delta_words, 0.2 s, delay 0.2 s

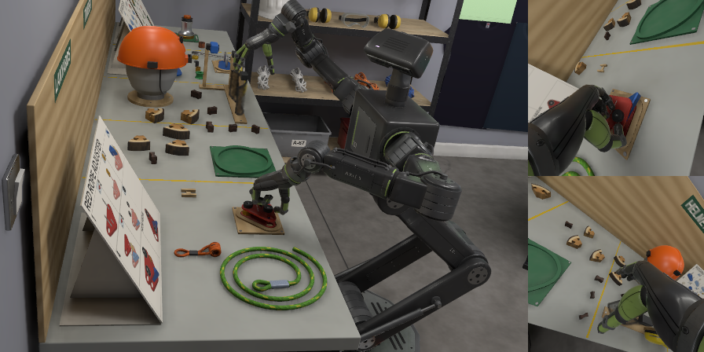R 40 579 1965, 0 100 -1, -100 0 -9, 96, tips 15 -12 123, 21 106 124, 4 106 125, -13 107 122, -28 104 102. L 105 774 1378, -1 100 0, 88 1 -48, 17, tips 16 -24 107, 17 -70 108, 6 -44 74, -10 -40 66, -22 -39 60. Base. Camera 1659, 5 44 90, 99 -12 0

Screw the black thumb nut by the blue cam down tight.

R right 0t500500500 L right 2 down 1 ccw 40 close 1t500500501i500500500m500500499r500500500l500500500 B500500500
